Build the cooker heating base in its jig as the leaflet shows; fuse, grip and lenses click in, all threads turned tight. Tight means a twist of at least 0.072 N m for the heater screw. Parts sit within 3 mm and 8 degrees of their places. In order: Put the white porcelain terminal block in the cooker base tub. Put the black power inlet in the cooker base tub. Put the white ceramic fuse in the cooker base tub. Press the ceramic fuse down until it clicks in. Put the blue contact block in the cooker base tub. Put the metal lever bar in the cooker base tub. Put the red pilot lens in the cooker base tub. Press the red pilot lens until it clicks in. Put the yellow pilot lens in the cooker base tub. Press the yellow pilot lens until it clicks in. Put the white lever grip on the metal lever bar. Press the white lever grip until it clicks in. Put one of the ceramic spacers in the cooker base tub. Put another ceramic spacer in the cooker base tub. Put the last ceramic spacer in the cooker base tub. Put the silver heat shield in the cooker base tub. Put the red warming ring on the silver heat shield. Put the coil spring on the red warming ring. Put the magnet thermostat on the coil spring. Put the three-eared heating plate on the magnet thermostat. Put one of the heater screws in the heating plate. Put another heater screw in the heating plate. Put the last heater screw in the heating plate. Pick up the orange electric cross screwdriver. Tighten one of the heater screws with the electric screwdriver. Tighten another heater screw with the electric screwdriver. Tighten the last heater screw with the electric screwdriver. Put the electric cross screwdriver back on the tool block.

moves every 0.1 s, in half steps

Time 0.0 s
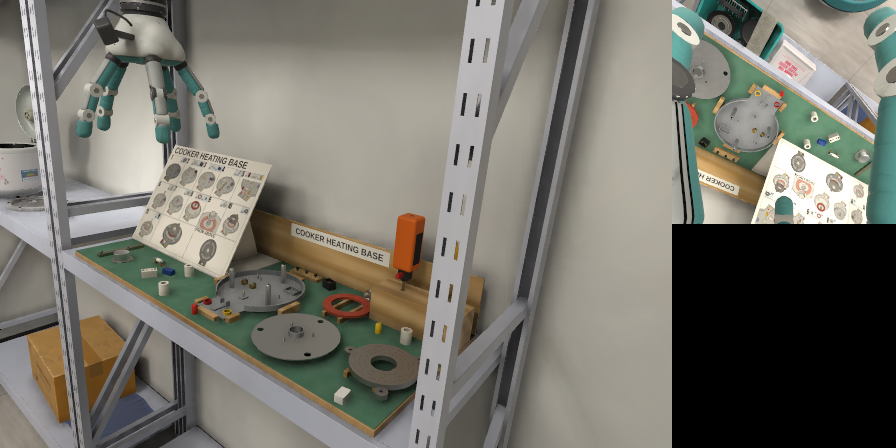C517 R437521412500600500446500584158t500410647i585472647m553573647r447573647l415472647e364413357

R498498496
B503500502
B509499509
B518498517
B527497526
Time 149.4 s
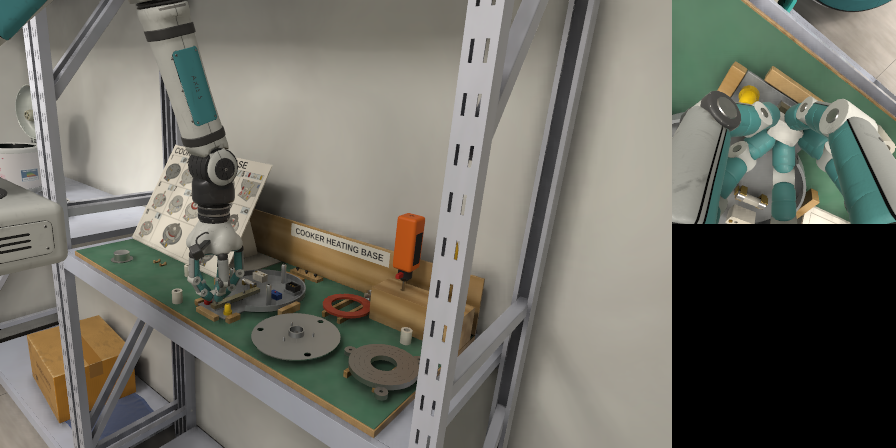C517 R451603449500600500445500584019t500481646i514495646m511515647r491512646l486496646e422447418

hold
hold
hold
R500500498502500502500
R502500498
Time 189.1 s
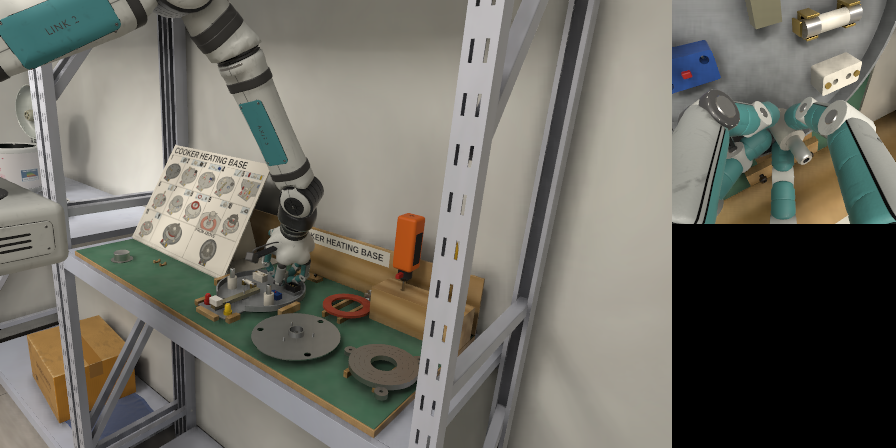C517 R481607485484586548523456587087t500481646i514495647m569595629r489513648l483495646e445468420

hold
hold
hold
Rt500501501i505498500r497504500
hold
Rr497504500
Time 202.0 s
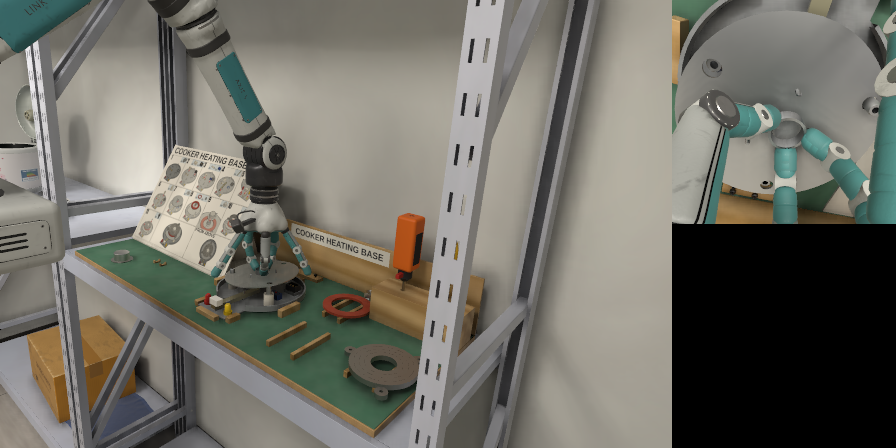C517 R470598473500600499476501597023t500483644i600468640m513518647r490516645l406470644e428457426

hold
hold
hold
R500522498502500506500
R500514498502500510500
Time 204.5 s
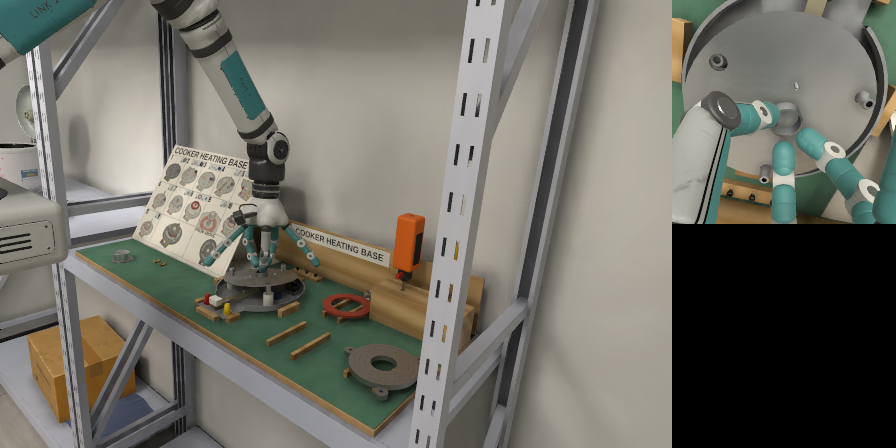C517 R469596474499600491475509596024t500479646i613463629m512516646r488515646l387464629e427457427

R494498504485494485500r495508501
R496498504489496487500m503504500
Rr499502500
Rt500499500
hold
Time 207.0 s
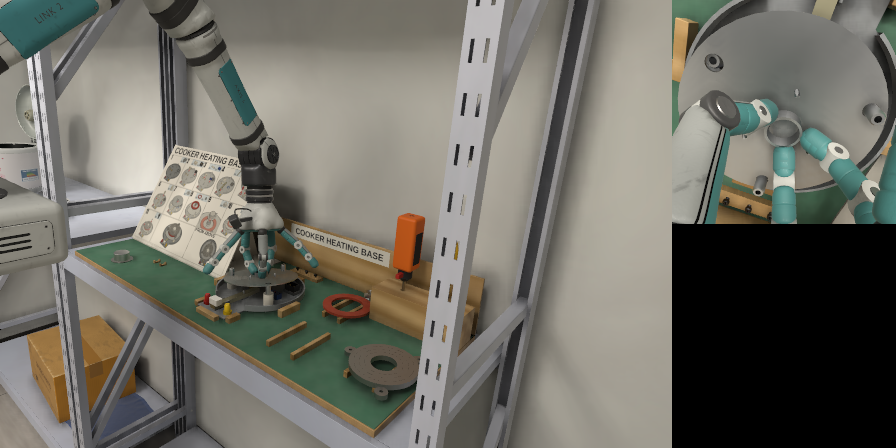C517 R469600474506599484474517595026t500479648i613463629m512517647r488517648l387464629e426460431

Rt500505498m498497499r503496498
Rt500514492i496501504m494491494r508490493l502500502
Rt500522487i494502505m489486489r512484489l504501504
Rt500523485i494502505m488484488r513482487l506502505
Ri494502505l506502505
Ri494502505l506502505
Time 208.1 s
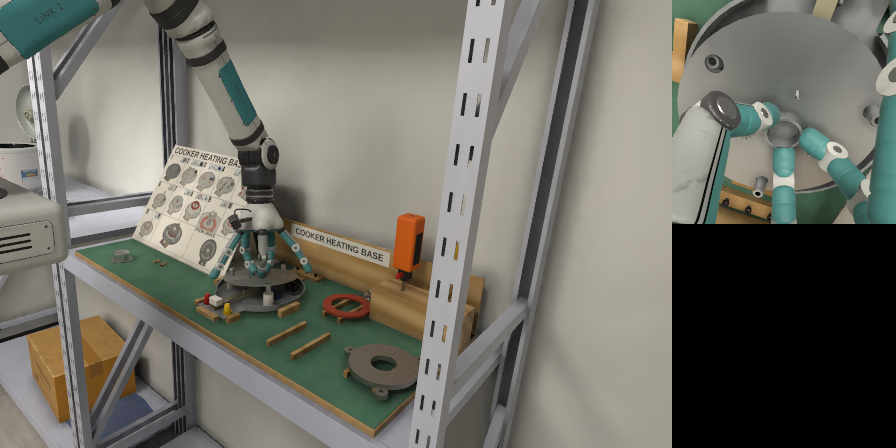C517 R469600474506599484473517595023t500481646i599468641m512515646r488516646l401468640e426460431

Ri501500499m487485488l507502504
R500498496502500500500l507502504
R500496496504500502500i499500500l505502503
R500494496506500502500
R502492496508500502500i496501502r514483488
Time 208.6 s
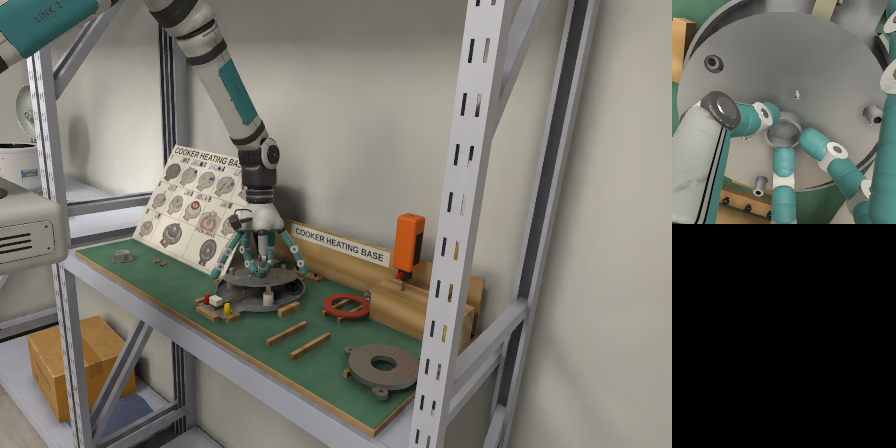C517 R469600474505599487473514595023t500481646i597468642m512515646r488516646l410471645e426459430

R502492494508500504500i496502502
R500492494510500504500i496502502
R500494494510500504500i496502502
R502494494510500504500i496501502
R500494494512500505500
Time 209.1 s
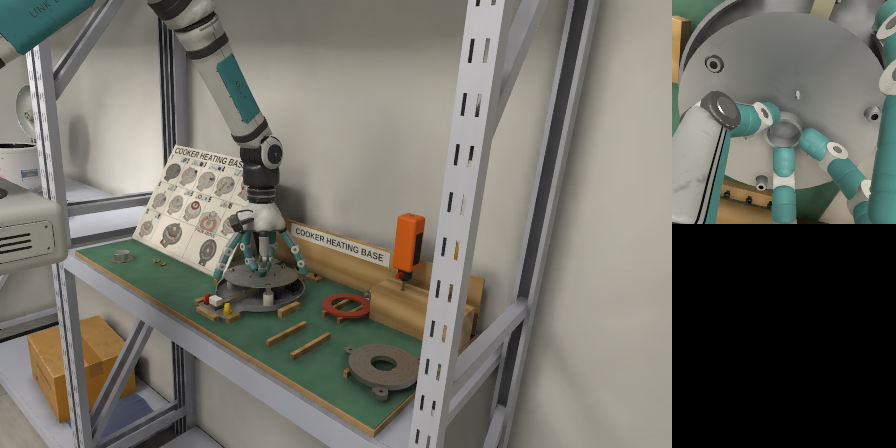C517 R469599473502600495473505596023t500481646i591471644m512516646r488516647l411471645e427457427

R500494496512500505500
hold
hold
R500498498
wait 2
R500500496m486485488r514483487
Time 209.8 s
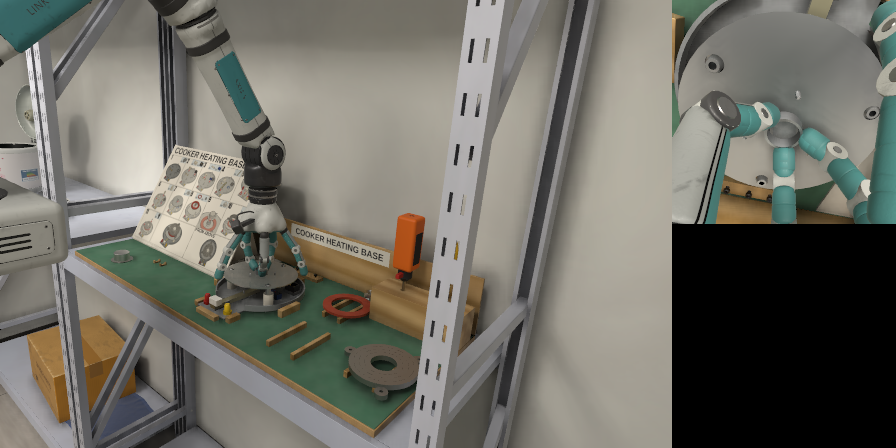C517 R469598473500600500473500596023t500481646i590471645m512516646r488516647l411471645e427456425

R500504498502498498500
R498506498
R498506498
R500504498
R500502498
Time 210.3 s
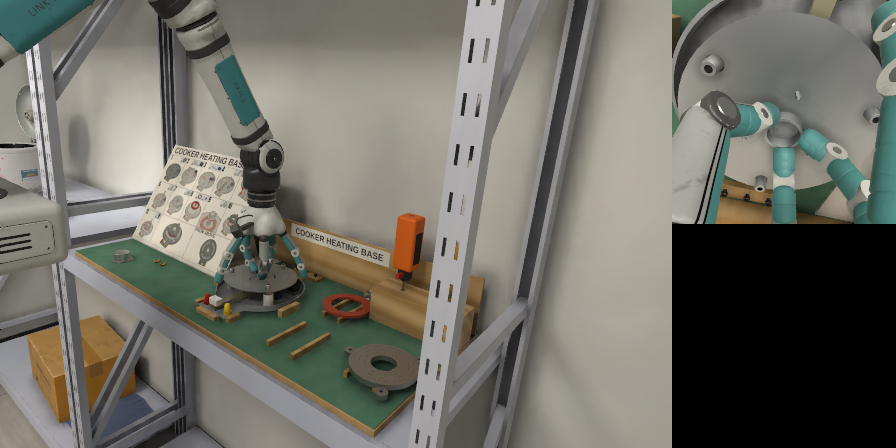C517 R469600473501600501472499596023t500481646i590471645m511516646r488516647l411471645e428456426

R500504496
R500506496
R500506498
R500504498
hold
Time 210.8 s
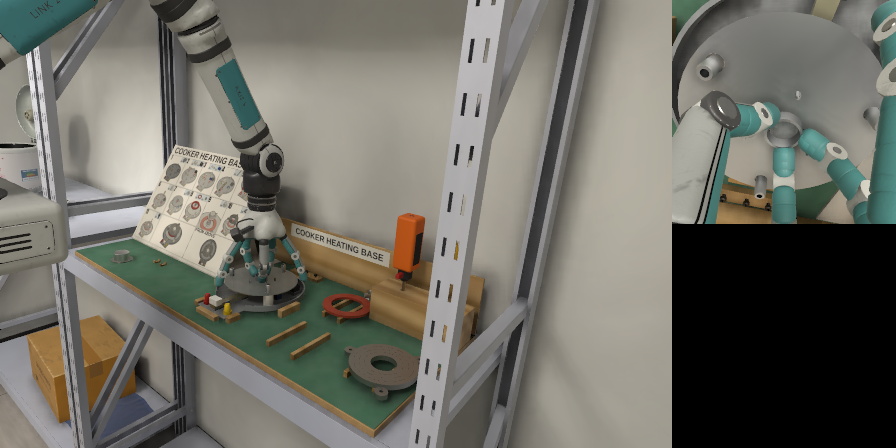C517 R469602473501600501472499596023t500481646i590471645m511516646r488516647l411471645e428458426

hold
Rt500516491m489488492r511487491
Rt500506497m496496497r504495497
Rt500499500m500501500r500501500
hold
R500500498m500500499r500501500
Rt500500499m500500499
Rt500497500m502502500r498502500
Rt500497500m502502500
Rt500497500m501502500r498503500
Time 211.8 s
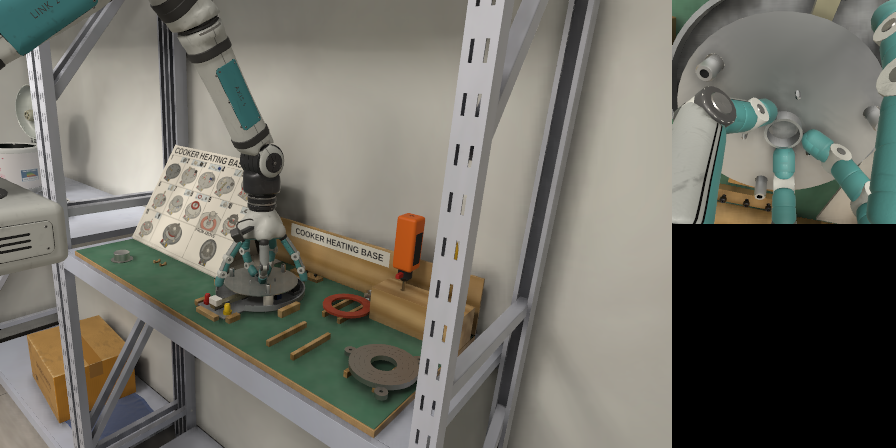C517 R469602473501600501472499596030t500478646i590471645m514519646r486519646l411471645e429458426

Rm500501500
Rr498502500
R500494498
R500490498r499501500
R500480498i509497495r501500500l491497495
R500470498i513496492m501500500l487496492
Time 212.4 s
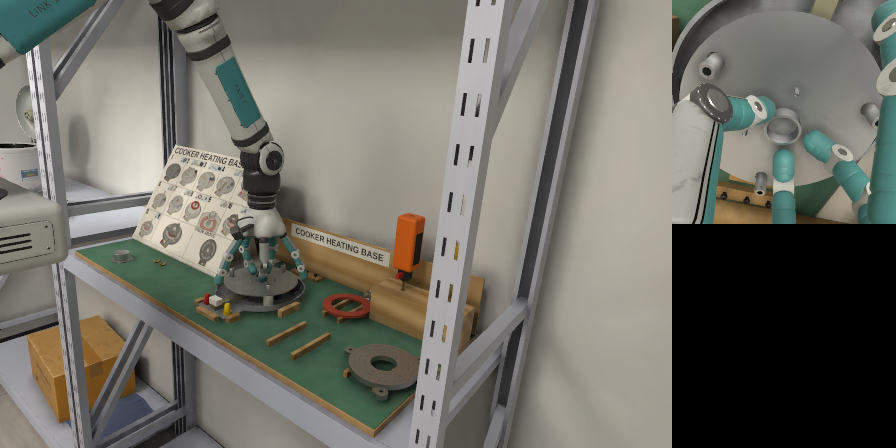C517 R469600473500600501472499596034t500476646i591470644m514520646r484521646l409471644e428456426

R500460498i513496492r501499500l482494488
R500460496i513496491l486495490
R500474498i510497492l490497492
Ri508497493l495498495
Rl497499497
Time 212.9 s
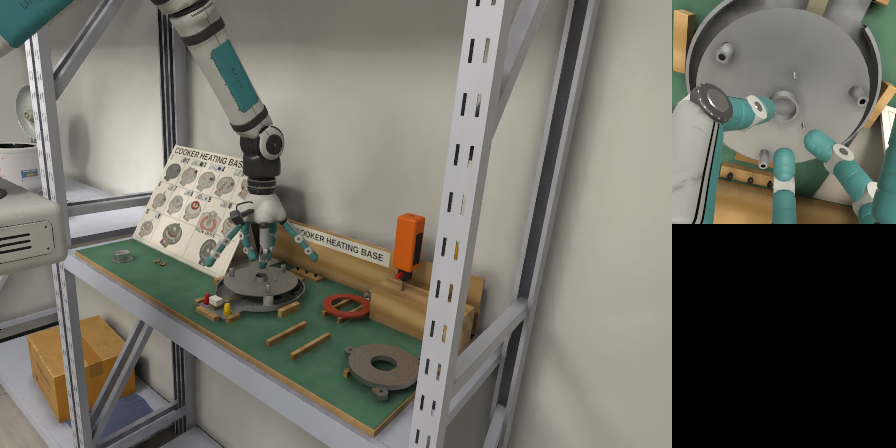C517 R469593473501600501472499596033t500476646i610465632m514520646r485520646l390464631e425453423

hold
Rt500499501m501501501
Rt500490504i497501503m506508504r494508504l503501503
Rt500469507i489504509m518525506r482525506l511504509
Rt500451503i480507514m530541503r470541503l520507514
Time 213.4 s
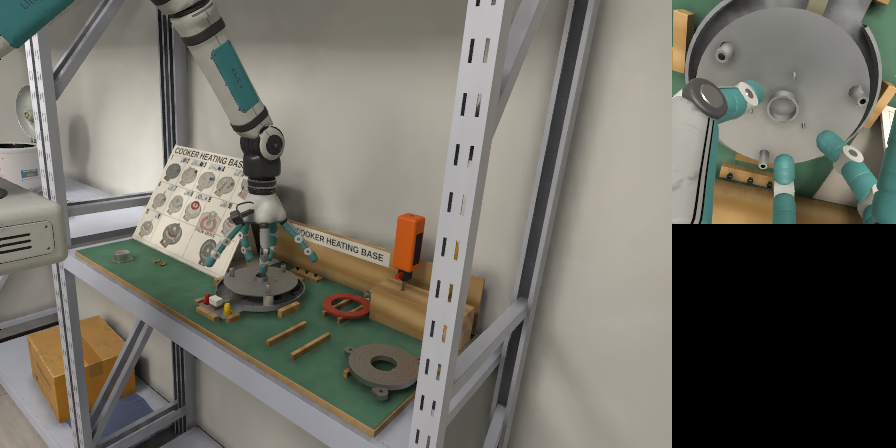C517 R469593473501600501472499596072t500455652i606466635m525535652r475535652l394466635e425453423

Rt500451497i477507514m531543497r469543497l523507514
Rt500465494m522531494r478530494
Rt500481495i491503504
hold
hold
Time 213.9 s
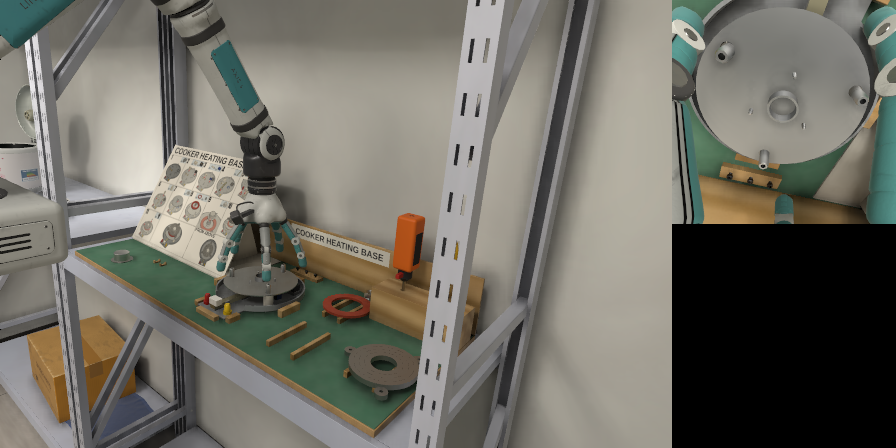C517 R469593473501600501472499596158t500409647i585472647m552572647r448572647l414472647e425453423

R529498487500518500500t500500499
R559500477500538500500t500501500
R586500466500546500500
R598502462500548500500
R604502461500548500500
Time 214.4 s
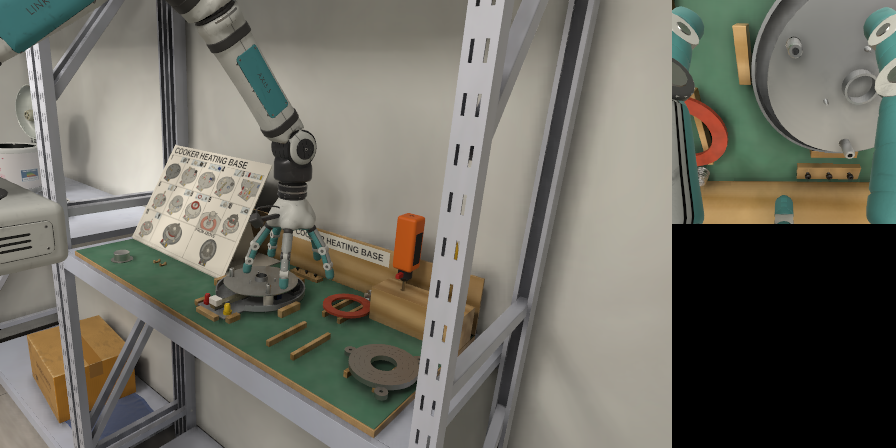C517 R489594466500600501508499600158t500410647i585472647m553573647r448572647l414472647e433456420

R602502460500546500500
R596500464500544500500
R586500468500542500500
R567500473500538500500
R549500480498530500500
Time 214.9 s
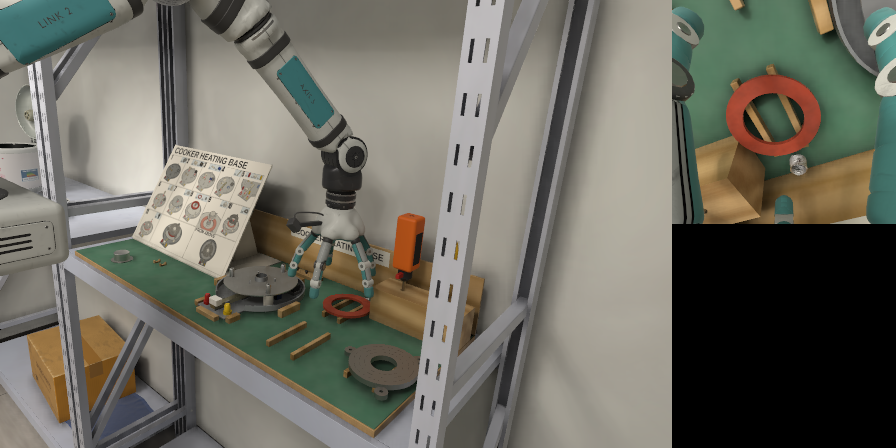C517 R511594457499600500545500589158t500410647i585472647m553573647r448572647l414472647e445465416

R525498489498518498500
R506498496500506498500
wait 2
R498498500
hold
R498498500
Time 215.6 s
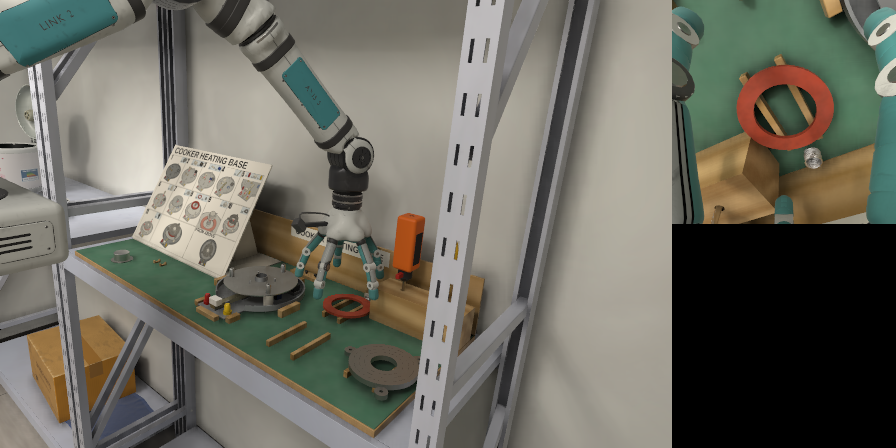C517 R513594457500600500550500587158t500410647i585472647m553573647r448572647l414472647e447466415

R498498500
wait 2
Rt500505500i497501500m499499499r495507496l501501499
Rm498496501r490514491l504502501
Rt500506500i497501500m497496501l505502501
Rt500507500i495501500m496494501l507502501
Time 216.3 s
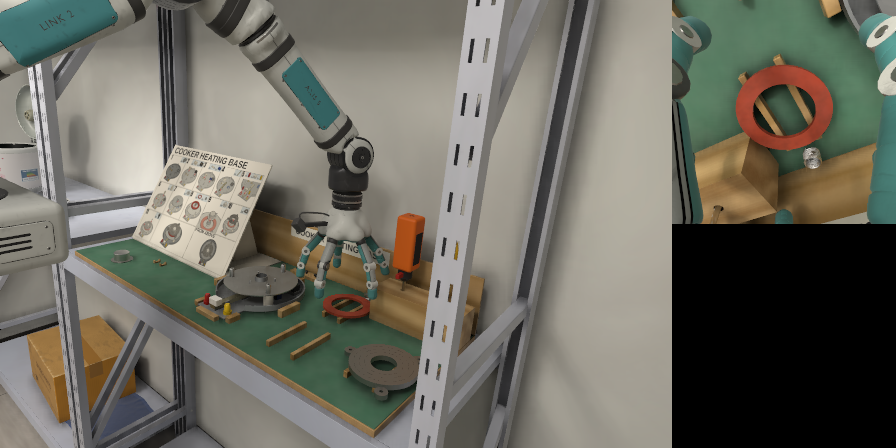C517 R513594457500600500550500587158t500417647i582474647m550569648r439584639l418474647e447466415

Rt500507500i495502500
Ri495502500m497495500l506502500
Ri496502500m496495500l506502500
Ri497501500m496495500l507502500
Rm496495500l507502500
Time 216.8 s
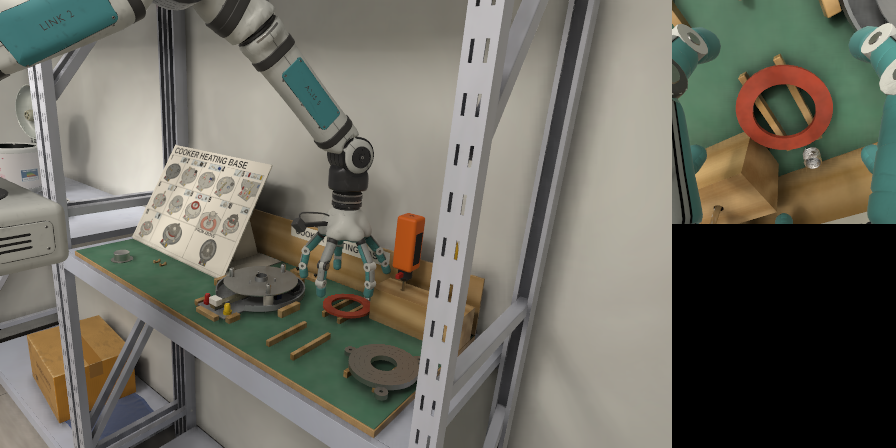C517 R513594457500600500550500587156t500423647i574476647m544561648r438586638l429477648e447466415

Rm496495499l507502499
Rm496495499l506502499
hold
hold
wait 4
R498520498
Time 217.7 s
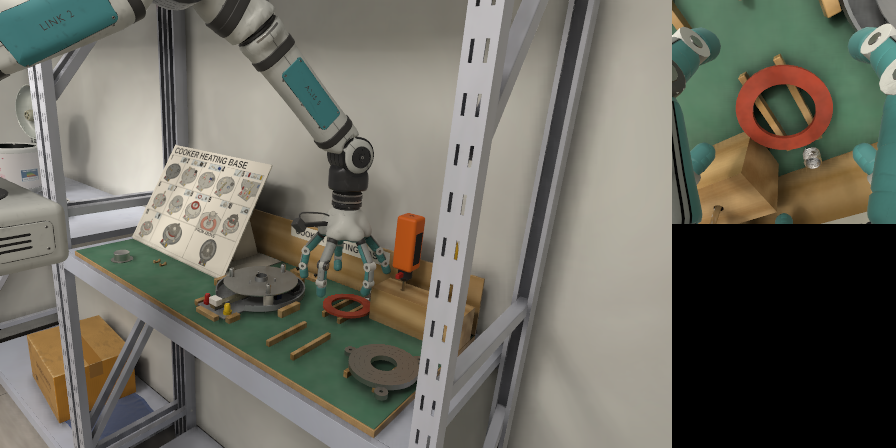C517 R513594457500600500550500587151t500423647i574476647m540555647r438586638l436479647e447466415

R498540498
R498548498
R500542498
R498534498
R498528498
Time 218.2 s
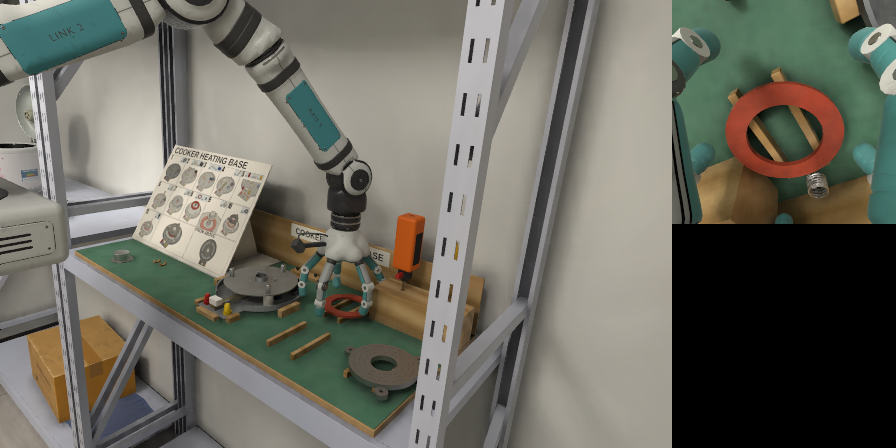C517 R513605457500600500550500587151t500423647i574476647m540555647r438586638l436479647e450473417

R498520498
R498514498
R498508500
hold
hold
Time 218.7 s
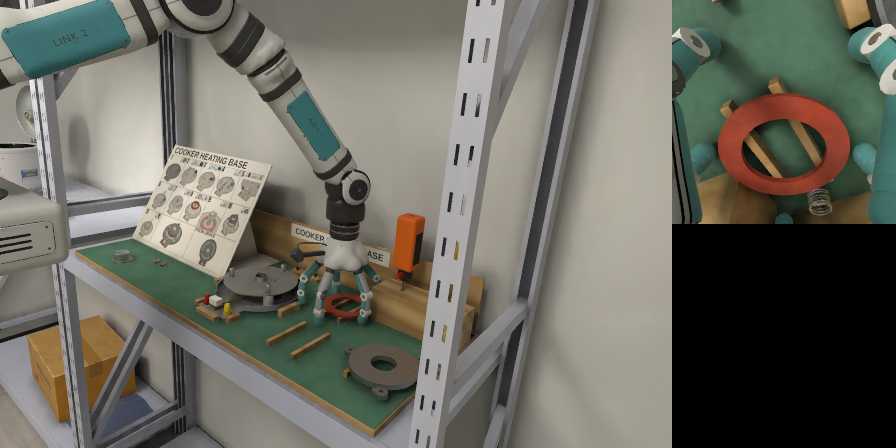C517 R513609457500600500550500587151t500423647i574476647m540555647r438586638l436479647e451475418

R500496498
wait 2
Rm495492500l509503500
hold
Rm495493500l508503500
hold
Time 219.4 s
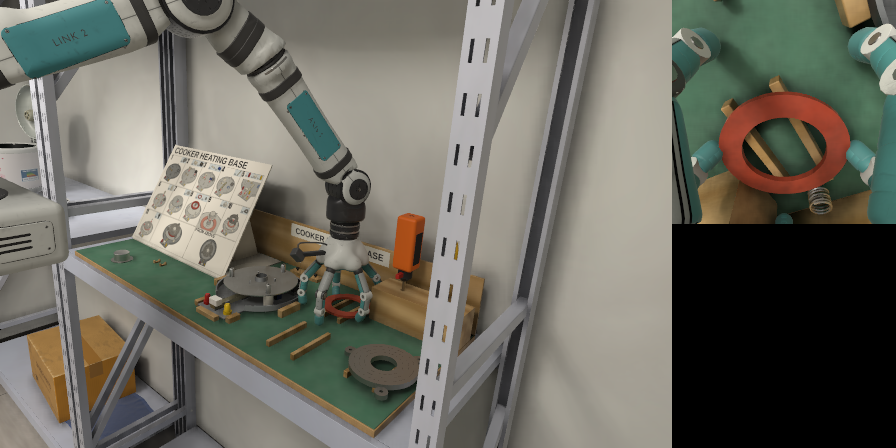C517 R513609457500600500550500587145t500423647i574476647m535547647r438586638l445482647e451475418

hold
Rm498498500
Rm498497499l502501500
Rm497497499l503501500
Rm497497499
Rm497497499l505501499
Rm497498500l505502499
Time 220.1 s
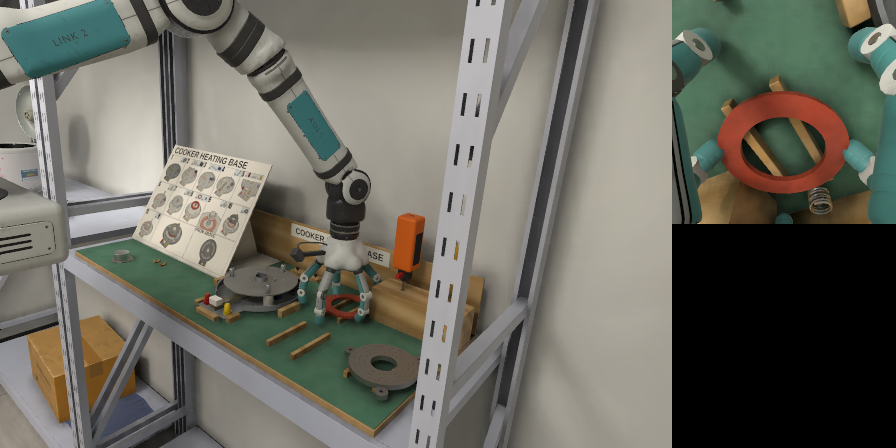C517 R513609457500600500550500587144t500423647i574476647m534546646r438586638l445481647e451475418

Rl506503499
Rm504508500l494499500
Rm506510500l489497500
Rm506510500l489497500
Rm505506500l492497500
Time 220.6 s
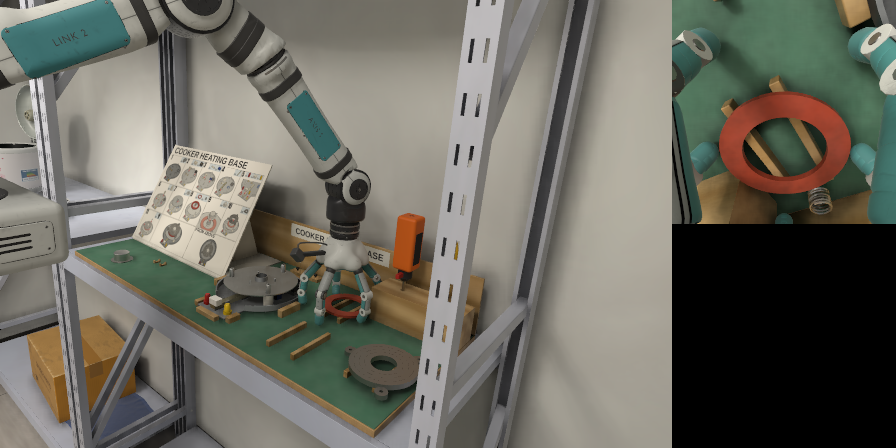C517 R513609457500600500550500587151t500423647i574476647m539555646r438586638l438479646e451475418

Rm501501500l498499500
Rm500498500
Rm499498500l501501500
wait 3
R498490498
R498482498
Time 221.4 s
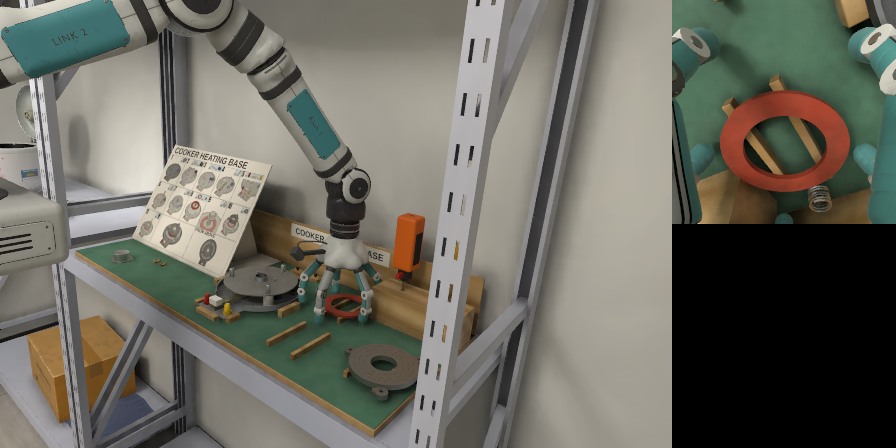C517 R513608457500600500550500587152t500422647i574476647m540555646r438586638l435479646e451474418

R498476498
R498474498
R500470498
R500472498
R498482498
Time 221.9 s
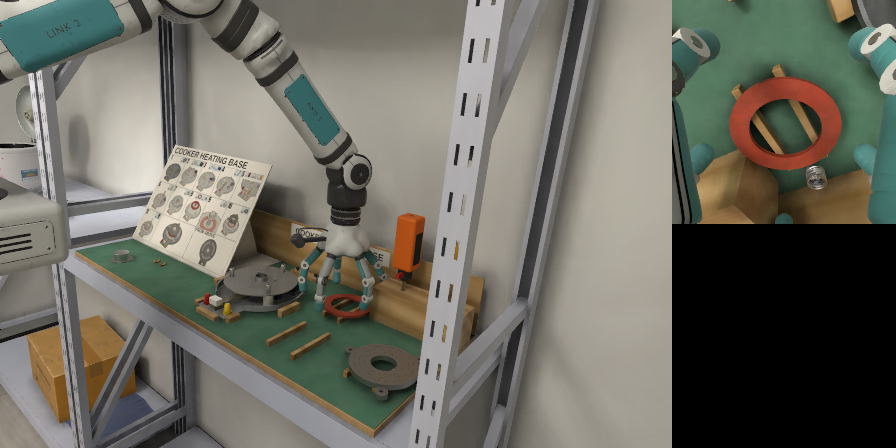C517 R513601456500600500550500587152t500422647i574476647m540555646r438586638l435479646e449470417

hold
hold
hold
R500472500t500496500i503499500m508510500r515480509l487496500
R500448500t500493500i507498500m510513500r513483509l484495500
R498458500t500490500i509497500m510514500r507489506l483495500
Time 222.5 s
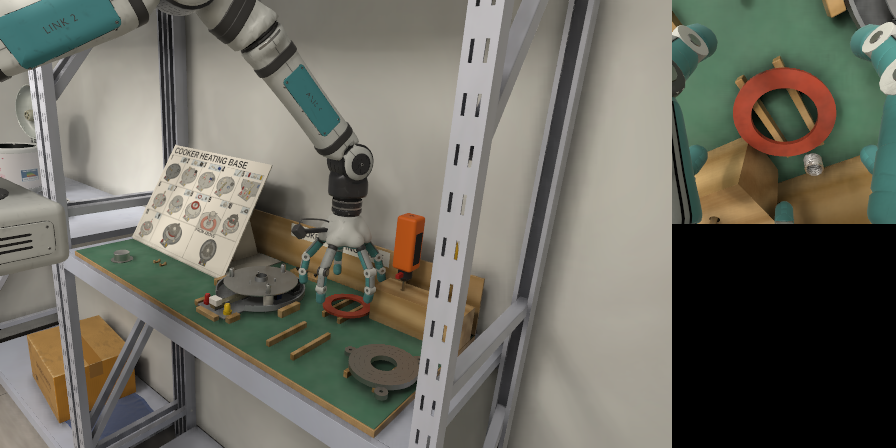C517 R513596457500600500550500587150t500419647i577475647m546563647r448573645l425476647e447467415

Rt500491500i508497500m507510500r499500502l489496500
Rt500495500r498502500
Ri502499500
Rt500506500i498501499m499498499r496507496l502501499
Rt500508500i498501499m498497500r491514491l504501500
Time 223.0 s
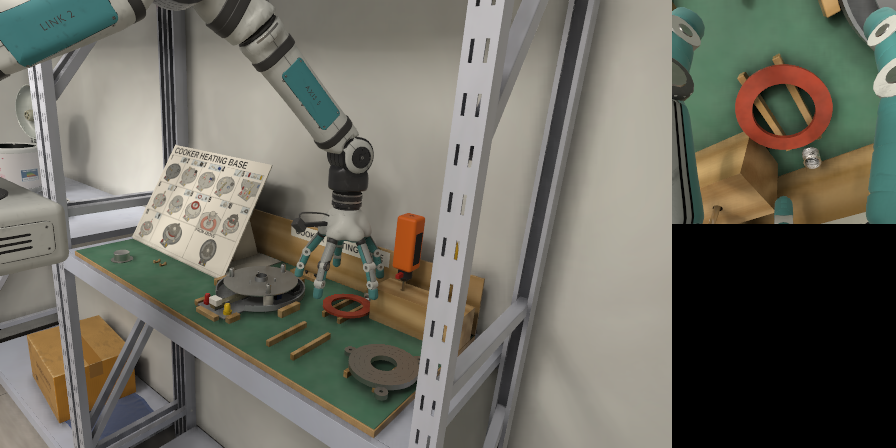C517 R513594457500600500550500587158t500412647i585473647m553572647r446574646l415472647e447466415

Rt500507500i497501500m497496501r491512492l505502501
Rt500507500i494502500m495494501l507503501
Rl507503501
Ri494502500m496495500l506502500
Ri496501500m496494500l507502500
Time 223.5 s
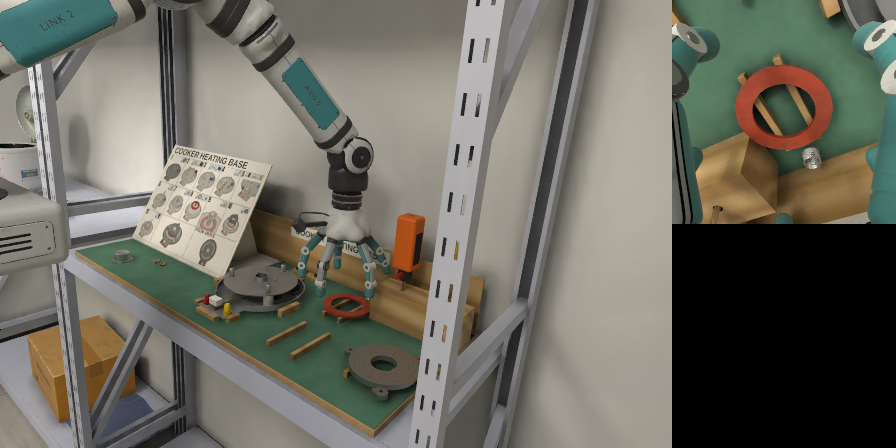C517 R513594457500600500550500587158t500422647i577475647m547564648r438585638l425476648e447466415

Rm496494500l507502500
Rm496494499l507502499
Rm496494499l507502499
Rm497496499
hold
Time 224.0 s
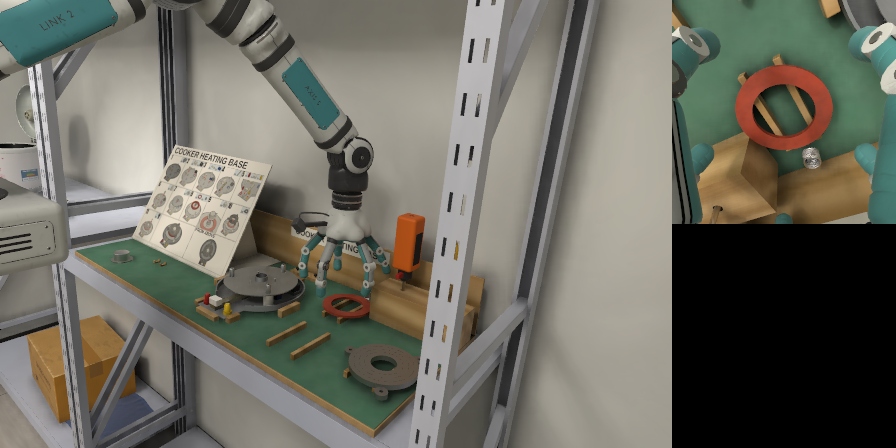C517 R513594457500600500550500587152t500423647i574476647m540555647r438585638l436479647e447466415

hold
R498518498
R498540498
R500548498
R500542500
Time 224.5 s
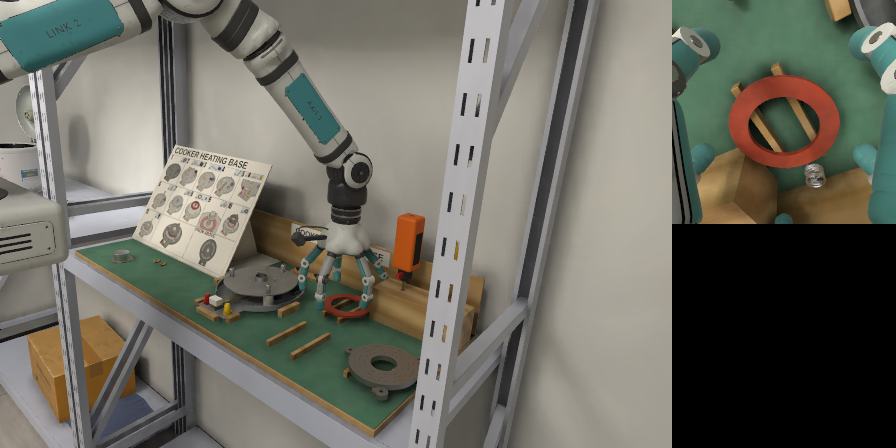C517 R513602457500600500550500587151t500423647i574476647m540555647r438585638l436479647e449470417

R498536498
R498528498
R498520498
R498514498
R498508498
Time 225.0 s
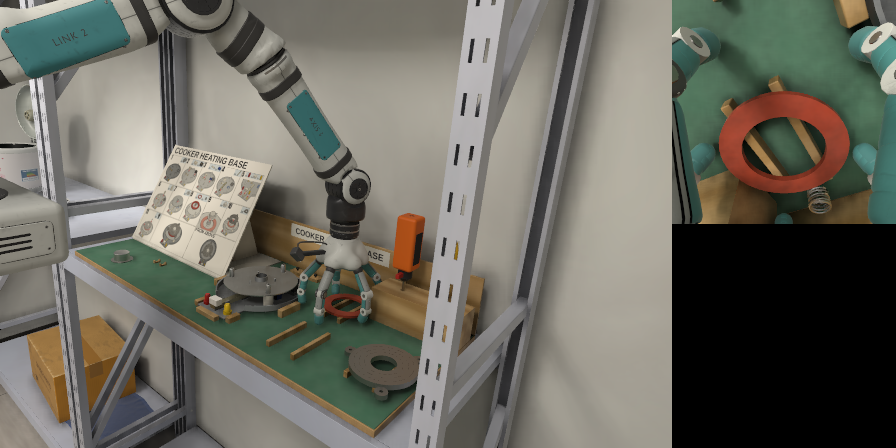C517 R513609457500600500550500587151t500423647i574476647m540555647r438585638l436479647e451475418

hold
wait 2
Rm494492500l509503500
hold
Rl508503500
Rm498497500
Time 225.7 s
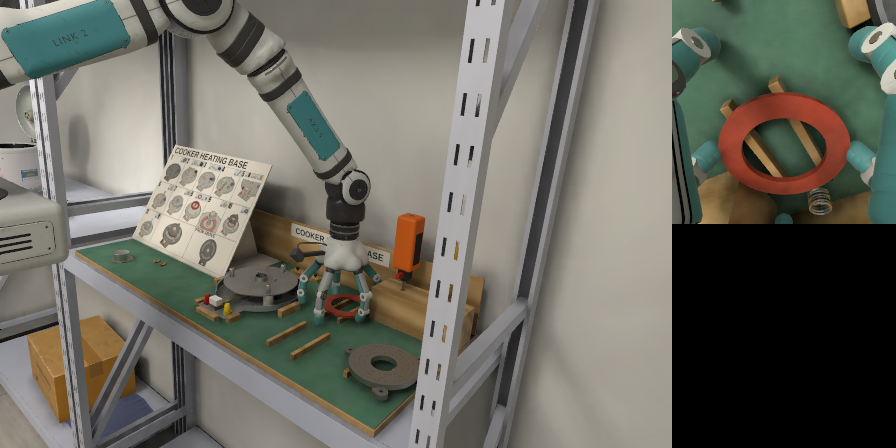C517 R513609457500600500550500587146t500423647i574476647m535548647r438585638l444482647e451475418

hold
Rl502500500
Rm498498500l503500500
Rm497497500
Rm497496500l504501500
Rm497496500l504502499
Rm497496500l504503499
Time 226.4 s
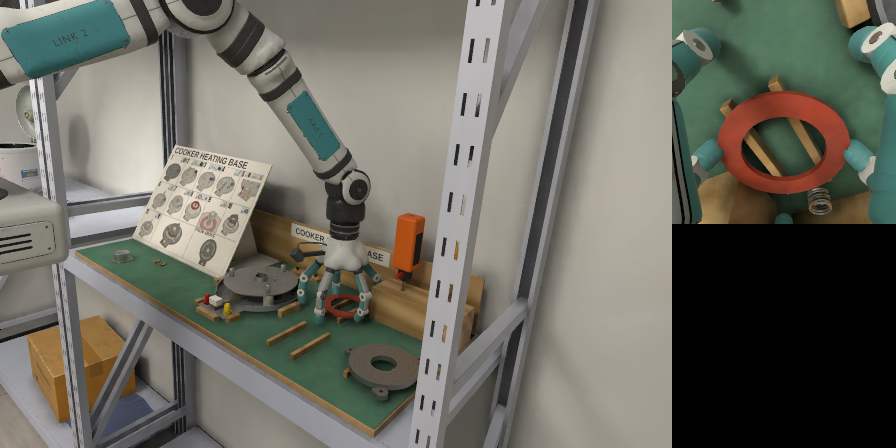C517 R513609457500600500550500587144t500423647i574476647m534546647r438585638l446481647e451475418

Rl503504499
Rm504507500l491499500
Rm506510500l489497500
Rm506510500l489496500
Rm505507499l493497500
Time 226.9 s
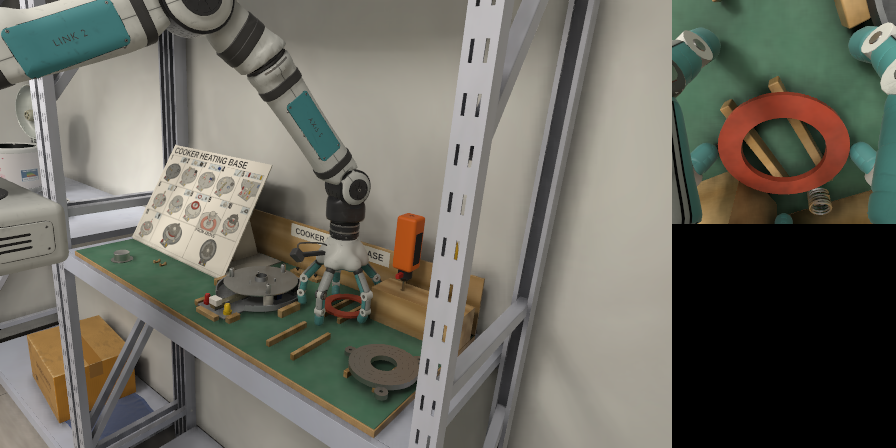C517 R513609457500600500550500587151t500423647i574476647m539554647r438585638l436480646e451475418

Rm501502500l498499500
Rm500499500l501500500
Rm499498500
hold
Rl501500500
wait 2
R500490500
R500482500
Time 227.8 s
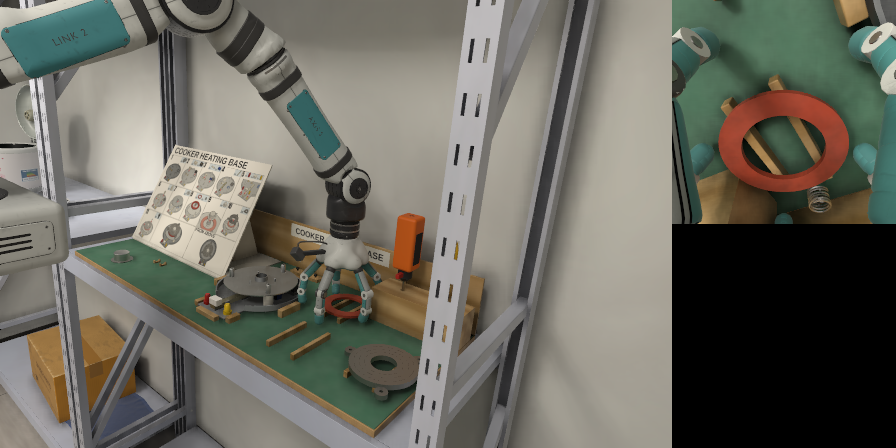C517 R513608457500600500550500587152t500422647i574476647m540555647r438585638l435479646e451475418

R498474498
R498472498
R498470498
R498472498
R498484498
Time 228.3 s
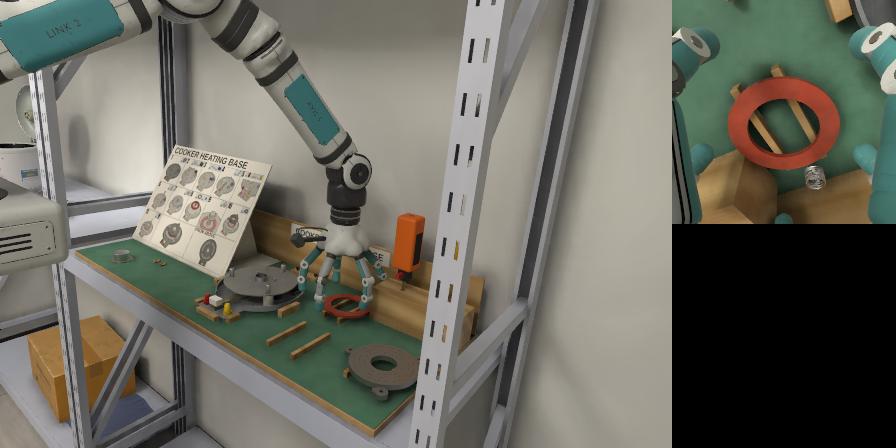C517 R513601457500600500550500587152t500422647i574476647m540555647r438585638l435479646e449470417

hold
R500498500
hold
R498492498t500498500i501500500m507510500r515480508l489497500
R498470498t500495500i505498500m509512500r514482509l486496500
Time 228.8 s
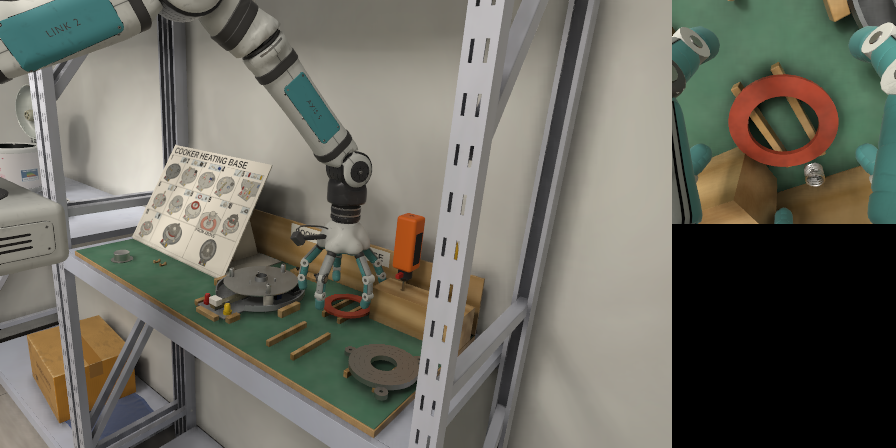C517 R513600457500600500550500587148t500421647i575476647m543560647r445576643l430477647e449470417

R500450498t500492500i508497500m509513500r509489506l485495500
R500462498t500490500i510497500m507510500r499501502l488496500
R498486498i506498500
Rm502503500
hold
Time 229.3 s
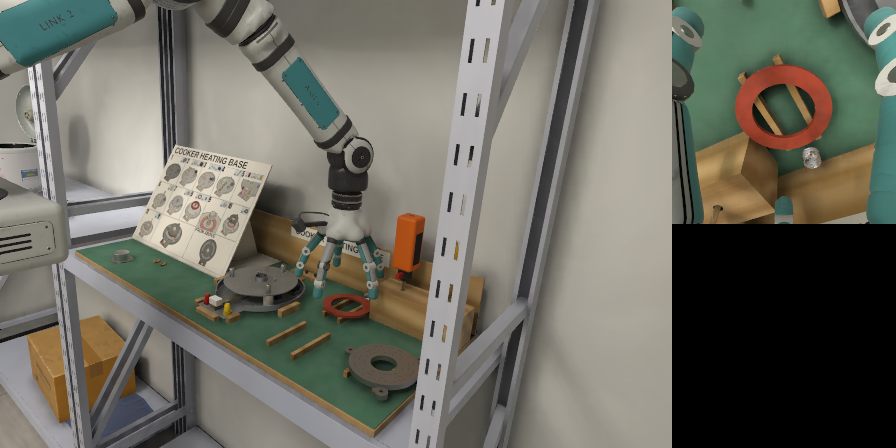C517 R513594457500600500550500587158t500410647i585472646m553573647r447573647l415472647e446466415

Rt500506500i497501499m499498499r495507495l502501499
Rm497496500r491513491l505502500
Rt500506500i496501500m497495501l506502501
Rt500506500i493502501m495493501l508502501
Rt500506500i492503501m495493501l508502501
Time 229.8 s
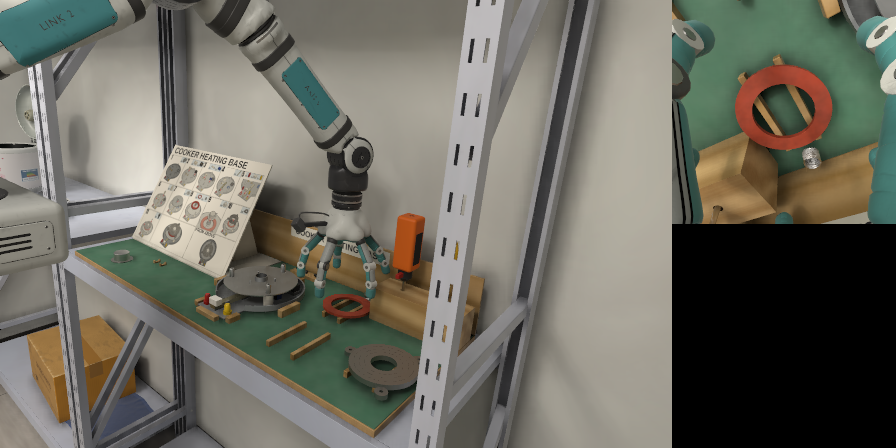C517 R513594457500600500550500587158t500419647i578474647m548565648r438585638l423475647e446466415

Rm496494500l507502500
Ri497501500m496494500l507502500
Rm496494500l507502500
Rm496494499l507502499
Rm496496499l505502499
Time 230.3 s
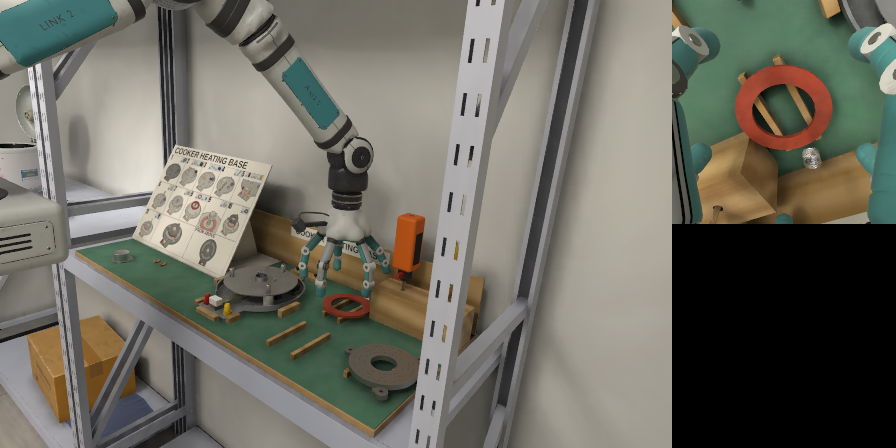C517 R513594457500600500550500587153t500422647i574476647m541556647r438586638l434478647e446466415

hold
hold
hold
R498518498
R498538498
R500548498
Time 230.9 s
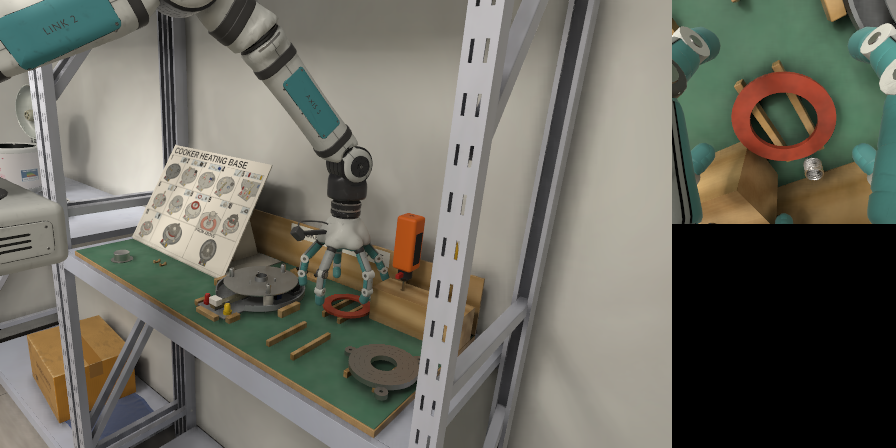C517 R513600457500600500550500587151t500422647i574476647m539555647r438586638l436479647e448468416

R500542498
R498536498
R498528498
R498522498
R498514498
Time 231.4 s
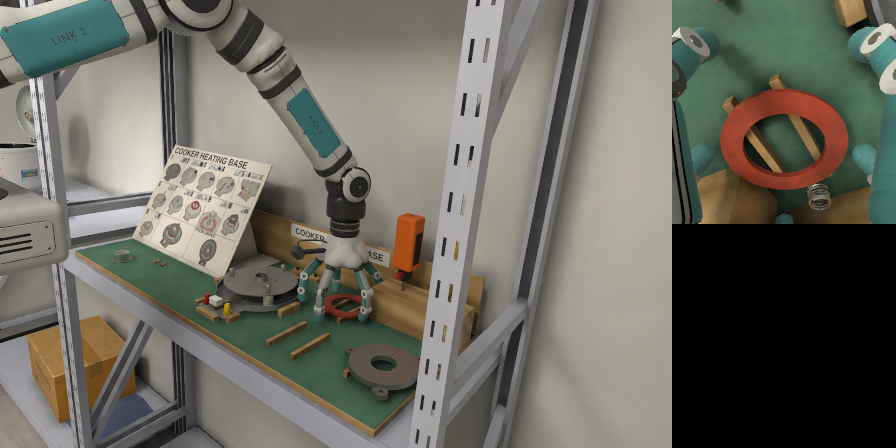C517 R513609457500600500550500587151t500422647i574476647m539555647r438586638l436479647e451474418

R498506498
hold
hold
Rm495492500l510503500
hold
Rm495493500
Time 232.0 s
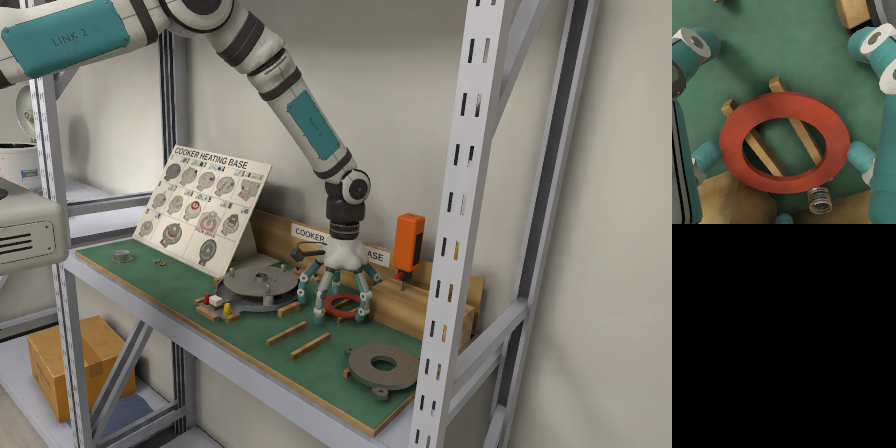C517 R513609457500600500550500587146t500422647i574476647m535548647r438586638l444482647e451475418

Rm498497500
hold
Rm499498500
Rm498497500l502501500
Rm497496500l503502500
Rm497496499l504502500
Rm496496499l504503500
Rm496497499l505503500
